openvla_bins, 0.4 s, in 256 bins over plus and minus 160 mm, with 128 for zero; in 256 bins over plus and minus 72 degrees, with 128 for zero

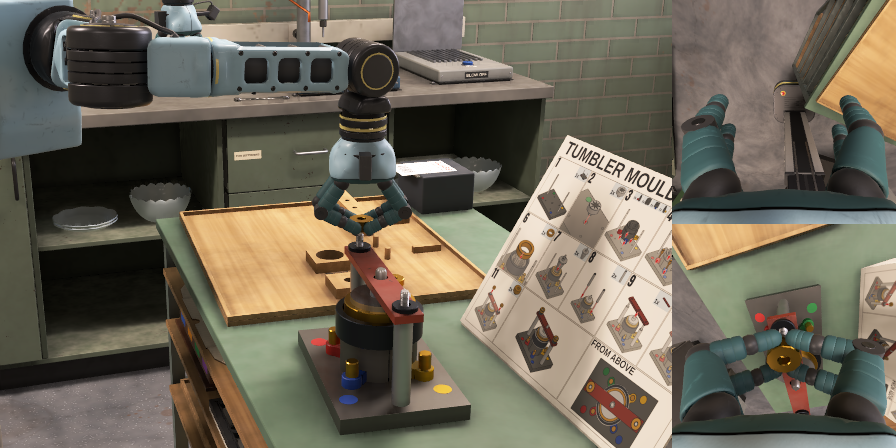R 32 17 1243, -1 95 32, 100 -1 5, 2, tips 19 -9 107, 19 9 107, -19 9 107, -19 -9 107. L -298 -287 1844, -1 95 32, 68 24 -69, 112, tips 19 66 131, 19 -66 131, -19 -66 131, -19 66 131. Base. Camera 576, 1 -95 -32

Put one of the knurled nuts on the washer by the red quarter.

128 132 133 128 128 128 0 128 128 128 128 128 128 128 128 128 128 128 128 128 128 128 128 128 128 255 128 128 128 128 128 128 128 128 128 128 128 128 128 128 128
